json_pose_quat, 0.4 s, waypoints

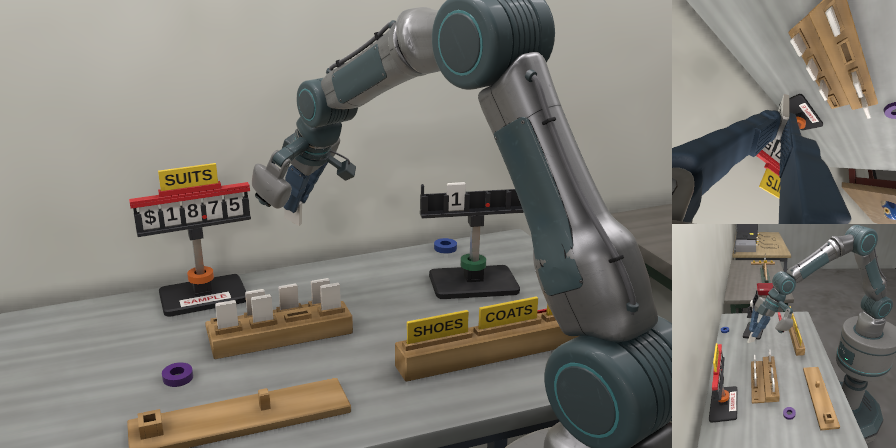R 731 41 242, 52 4 -85, -37 91 -19, 6. Base. Camera -397 604 747, 79 -46 -40, -52 -86 -4
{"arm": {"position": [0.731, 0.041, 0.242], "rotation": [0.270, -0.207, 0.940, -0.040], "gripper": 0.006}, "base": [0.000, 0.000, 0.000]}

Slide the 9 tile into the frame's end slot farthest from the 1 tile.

{"arm": {"position": [0.710, -0.030, 0.260], "rotation": [0.275, 0.009, 0.961, -0.011], "gripper": 0.000}}
